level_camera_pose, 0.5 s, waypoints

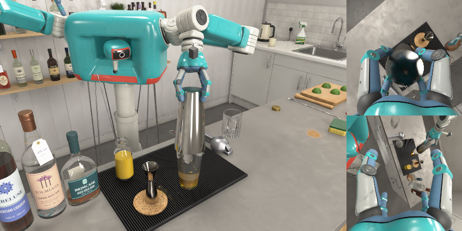R -324 39 927, 61 76 -20, -35 3 -94, 126, tips 0 -73 123, 72 0 123, 0 72 123, -72 0 123. L 52 281 665, 0 90 -44, -73 -30 -62, 64, tips 0 39 123, 38 0 123, 0 -38 123, -39 0 123. Camera 577, 0 45 89, 100 0 0
R419510482561576480465503406126t500500500i500500500m500500500r500500500 L513570416500590456427470438064t500500500i500500500m500500500r500500500

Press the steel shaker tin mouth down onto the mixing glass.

L513571412500594465427476435049t500484496i477502493m501522495r523502494
